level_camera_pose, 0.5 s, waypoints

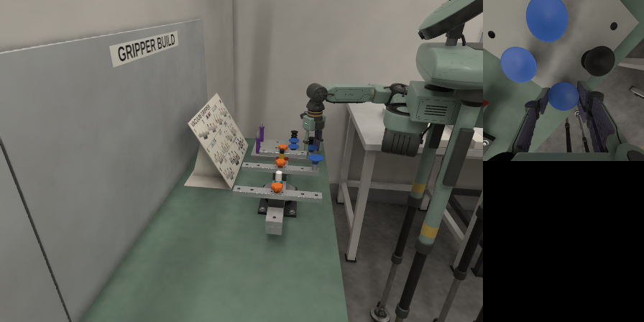R 305 578 1273, 0 100 0, 89 0 46, 47. Base. Camera 644, -1 45 89, 100 1 0
R576644568500600500589500546047 B500500500

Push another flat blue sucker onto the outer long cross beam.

R577631564501600500589499546036
